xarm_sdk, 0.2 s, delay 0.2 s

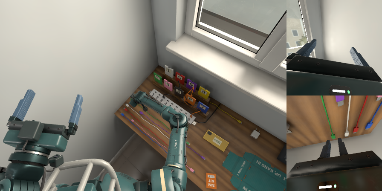R 623 -78 55, 37 35 -86, -69 73 1, 24. L 323 -1 802, 97 -20 -11, 22 95 21, 110. Base. Camera 120 -249 1142, 43 8 -90, -13 -98 -15
right.set_servo_cartesian([622.6, -78.0, 54.7, 179.5, 30.5, -137.0])
right.set_gripper_position(187)
left.set_servo_cartesian([322.6, -0.9, 802.2, 117.7, 76.3, 105.6])
left.set_gripper_position(850)
base.move(0.0, 0.0, 0.0)

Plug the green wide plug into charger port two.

right.set_servo_cartesian([623.6, -78.0, 51.2, 179.7, 30.6, -137.0])
left.set_servo_cartesian([322.5, -0.9, 802.2, 117.6, 76.3, 105.5])
base.move(0.2, 0.0, 0.0)
